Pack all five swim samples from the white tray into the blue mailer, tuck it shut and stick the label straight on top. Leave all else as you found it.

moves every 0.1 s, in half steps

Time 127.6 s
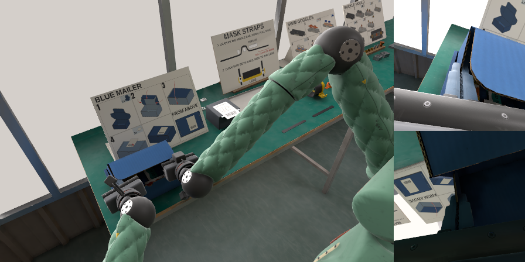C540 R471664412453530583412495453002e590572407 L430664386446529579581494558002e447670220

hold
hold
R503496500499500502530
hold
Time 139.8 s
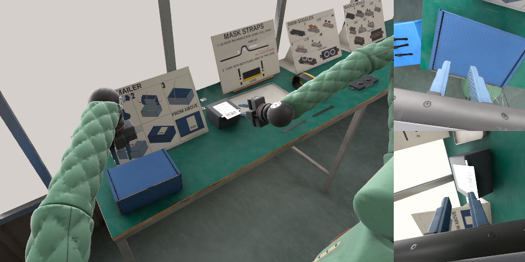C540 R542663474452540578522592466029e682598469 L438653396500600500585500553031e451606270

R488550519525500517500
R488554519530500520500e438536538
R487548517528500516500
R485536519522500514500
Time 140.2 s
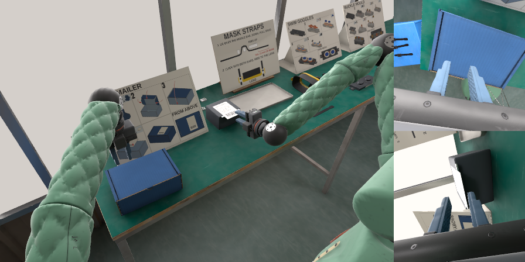C540 R539674478448519583511598484029e671604476 L437653396500600500585500553031e451606270

R485522526513500510500
R484512531506500505500
R485504526e482510507
hold
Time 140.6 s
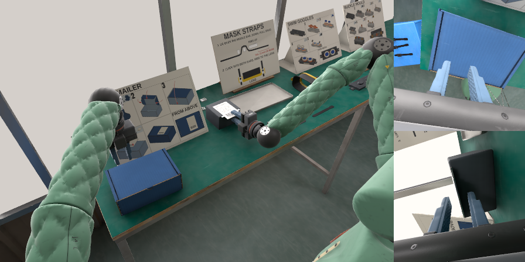C540 R535676484448514584507599488029e667608479 L438653396500600500585500553031e451606270

hold
hold
R504498501500500500471
hold
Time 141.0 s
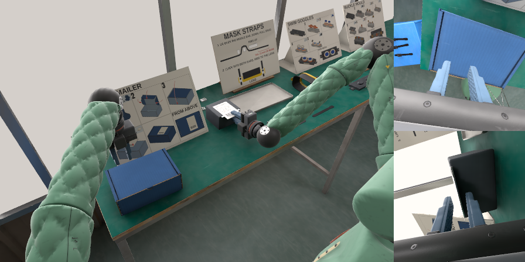C540 R535676484448514584508599488012e667608479 L437653396500600500585500553031e451606270

hold
hold
R501490498
R501464498
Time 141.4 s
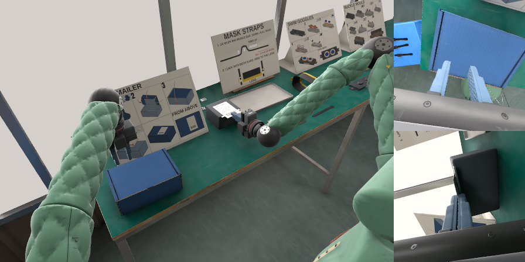C540 R535674484448513584507599489000e667608479 L437653396500600500585500553031e451606270

R505432494e525472481
R510408487e533462470
R510418487e528468474
R508456493
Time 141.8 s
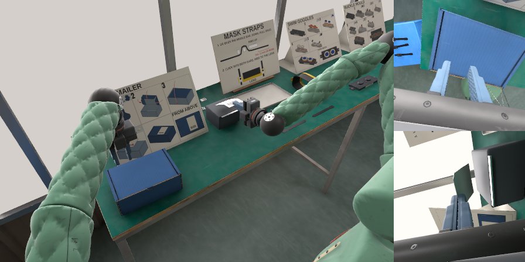C540 R536659482448514584508599488000e674601473 L438653396500600500585500553031e451606270

R503490500
hold
R502498501
hold
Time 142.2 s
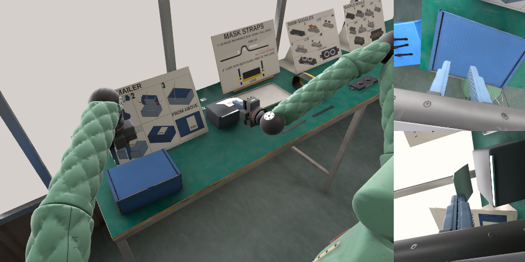C540 R536659482448514584508599488000e675601473 L437653396500600500585500553031e451606271

hold
R501496498
R501496498
hold
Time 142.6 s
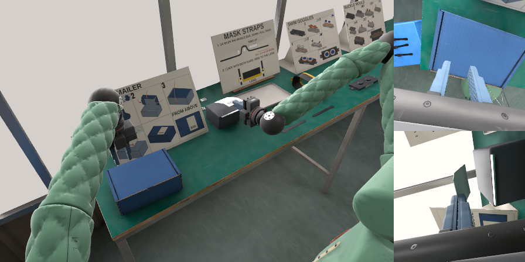C540 R536659482448514584508599488000e674600473 L437653396500600500585500553031e451606270

hold
R487492480
R471486460
R451482436e413466481
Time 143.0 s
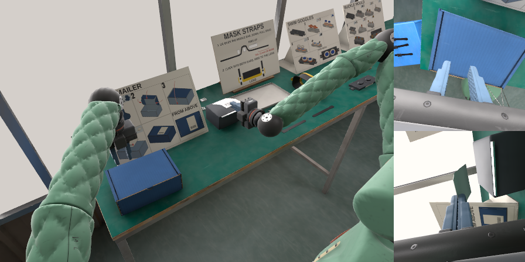C540 R531657476448514584508599488000e670599472 L438653396500600500585500553031e451606270

R440480421500502500500e394460474
R432478412e385462469
R430480411500502500500e383468465
R433480413e385472462
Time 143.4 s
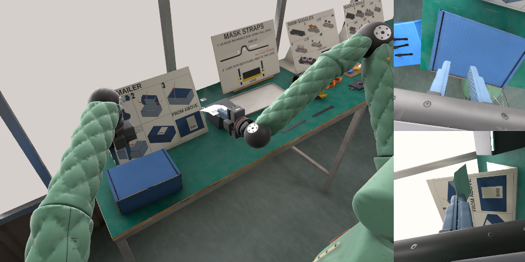C540 R517653458449514585508599488000e648590465 L437653396500600500585500553031e451606270

R436484413500502500500e389478460
R433486413e387482456
R432490412e389488454
R430490413502502501500e388492452
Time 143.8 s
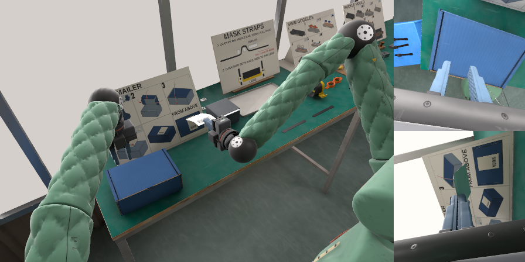C540 R502651440450514585508599488000e627584455 L437653396500600500585500553031e451606271

R430494413e388498449
R430500413e392504447
R431502416e395508446
R428504417499502502500e394514444
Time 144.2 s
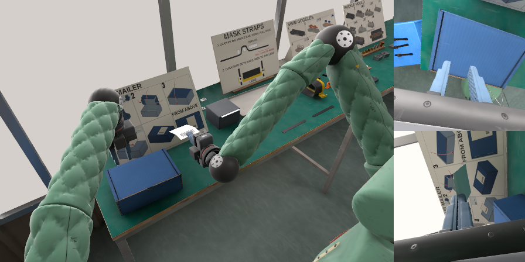C540 R487652423451514586507599488000e606583443 L437653396500600500585500553031e451606271

R425506417e394518441
R423510420e397524441
R422514422500500500500e399528437
R422516424
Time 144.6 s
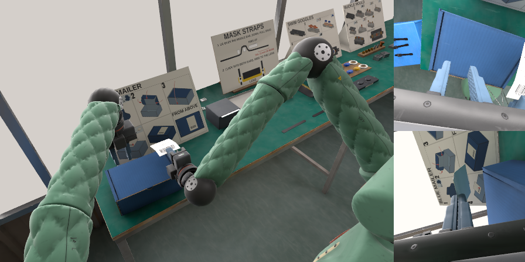C540 R470655406452514587507599487000e586586430 L437653396500600500585500553031e452606271

R425516430500502500500
R437514441
R451512455502500501500
R474506475
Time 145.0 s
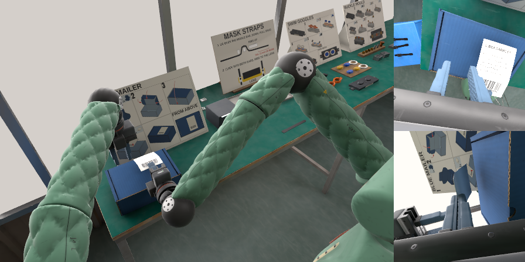C540 R458658395453514587507599488000e571592419 L437653396500600500585500553031e452606271

hold
hold
hold
R503512500
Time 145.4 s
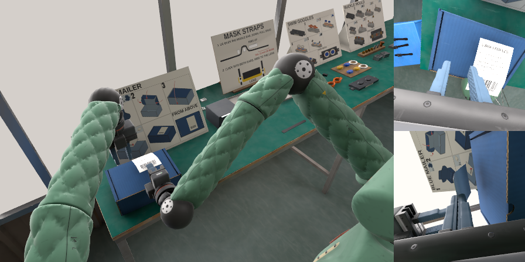C540 R457659394453514587507599488000e570592418 L438653396500600500585500553031e452606271

R503530502 L505500504
R503538502 L523520533500504500500
R503538502 L542542563500506500500
R505538504 L551554575499508502500
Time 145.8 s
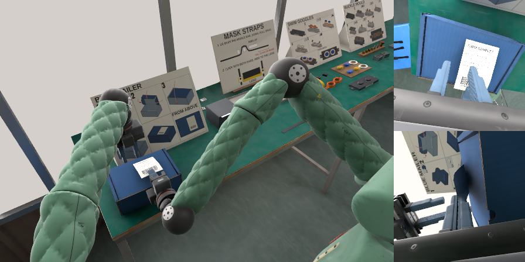C540 R457667395453514587507599488000e567596419 L443659405500600500587500550031e452604277

R506536502 L547556567500508500500
R504520498500502500500 L533560543e485518549
R502506497 L517564521e480526530
L506548505502502501500e483524515
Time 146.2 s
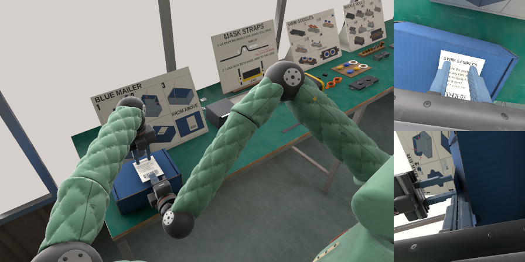C540 R458671395453514587507599488000e565598418 L448672412500600499588500548031e450605287

R503496500500500500514 L504528501
R504492501 L506512499
R504488501
R503490500
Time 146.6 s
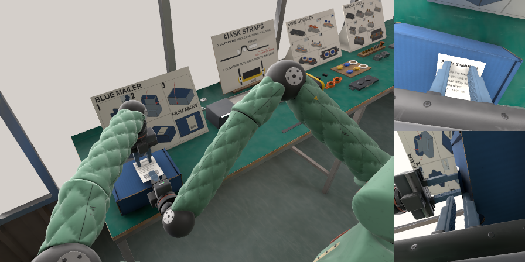C540 R458670395453514587507599488014e565598419 L448674413499600500588500547030e449606287

R503494500500500500504 L503506500498500499500
R503494500
R505496496
R516496477
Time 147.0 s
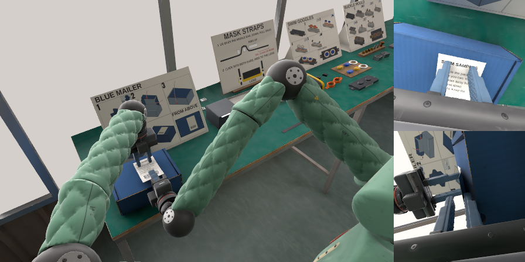C540 R458669395453514587507599488018e566597419 L448674413500600500588500547030e449606287

R527496452 L503504500
R537490433 L506496492
R545482429500500500518 L511488483
R566474437e514460455 L521486466
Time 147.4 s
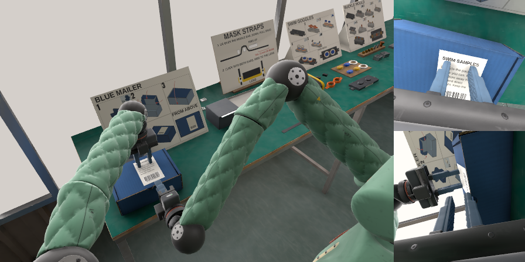C540 R466668381453514587507599488018e565595414 L449673410500600500588500547031e450606286

R585472452500500500540e534440450 L527492455
R598472465500500500532e547434455 L523504464
R596478478e551440461 L512514481
R565486492e535460471 L505512496
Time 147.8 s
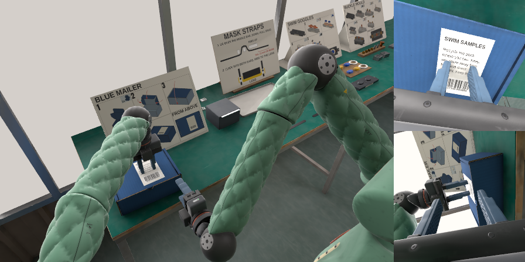C540 R485663375452514587507599488060e576581404 L453674404500600500588500547030e449607279

Re508488486 L502504497
L505496491
L509488482
R504496498 L520486465
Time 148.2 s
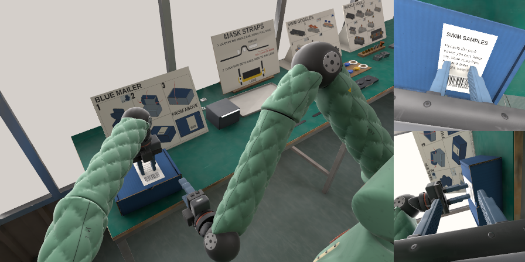C540 R485663375453514587507599488060e578579402 L454674402500600500588500547031e449607277

L527492455
L523506464
L512514484
L505512496
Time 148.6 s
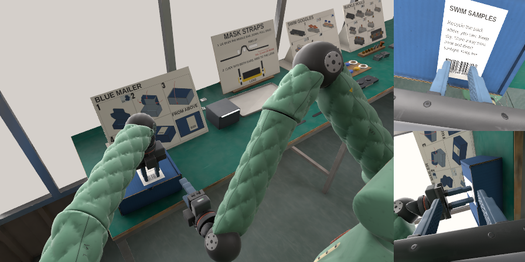C540 R486663374453514587507599488060e578578403 L457675396500600500588500547031e450608271

L501500498
L497466498e499504502
L488428496500500500510e506494499
L466406492e508490493
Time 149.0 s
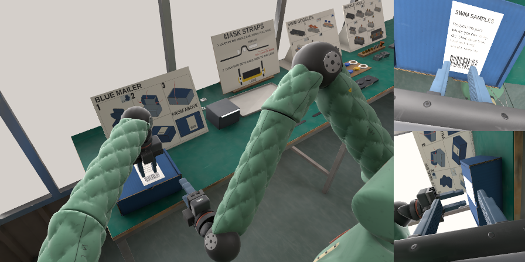C540 R486663375453514587507599488060e578579403 L455666395500600500588500547031e450608270

L446408488500500500520e505494494
R503498500 L430418486e500500497
L425426485499500502509
L425424485
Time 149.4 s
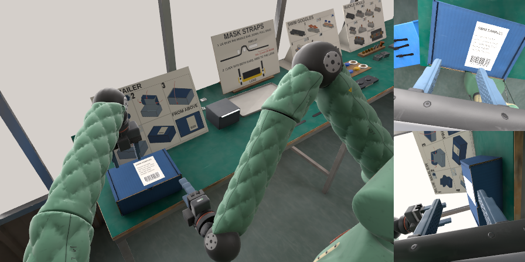C540 R486663375453514587507599488060e578578403 L440650393500600500588500547060e452606268

L433426486
L459452491
L485480496
hold
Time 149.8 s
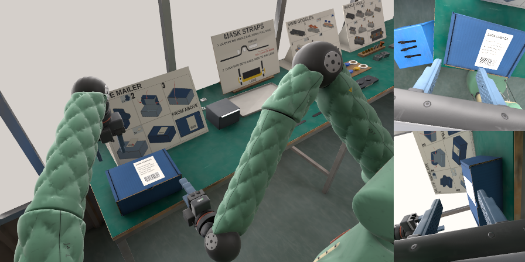C540 R486663375453514587507599488060e578578403 L432642391500600500588500547060e453604268

hold
hold
hold
L501498498
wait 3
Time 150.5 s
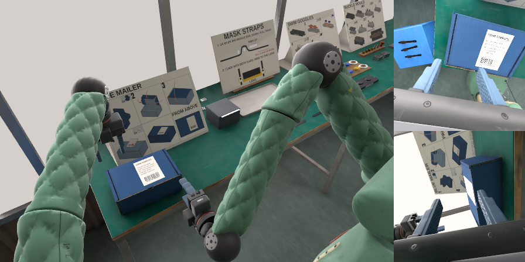C540 R486663375453514587507599488060e578578403 L432642391499600500588501547060e453605268

hold
hold
hold
hold
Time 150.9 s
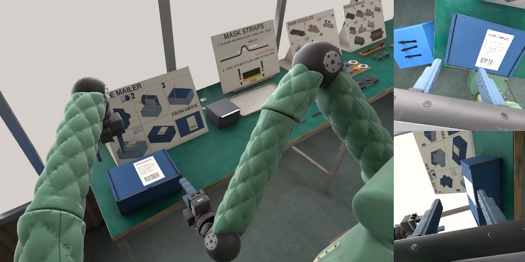C540 R486663375453514587507599488060e578578403 L432642391499600500588501547060e453605268

hold
hold
hold
hold
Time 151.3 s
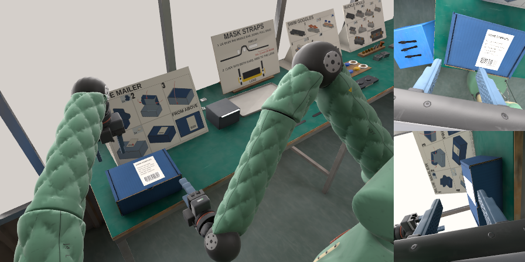C540 R486663375453514587507599488060e578578403 L432642391499600500588501547060e453605268

done
